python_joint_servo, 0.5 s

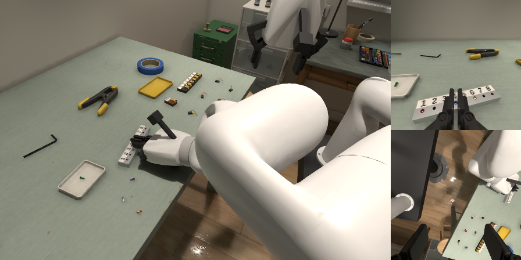R joints 44 -32 -12 124 -4 83 -73, 352 -171 1108, 4 8 -100, 96 29 6, 89. L joints 25 37 17 107 -134 51 144, 646 -41 857, 95 -11 -28, -12 -99 -2, 6. Camera 368 387 1362, 20 -72 -67, -94 -34 7
right.servo_j([0.766, -0.565, -0.215, 2.160, -0.070, 1.456, -1.280])
right.gripper.move(0.089)
left.servo_j([0.437, 0.645, 0.297, 1.875, -2.340, 0.883, 2.520])
left.gripper.move(0.006)

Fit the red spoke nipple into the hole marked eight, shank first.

left.servo_j([0.435, 0.636, 0.298, 1.878, -2.334, 0.878, 2.514])
left.gripper.move(0.014)
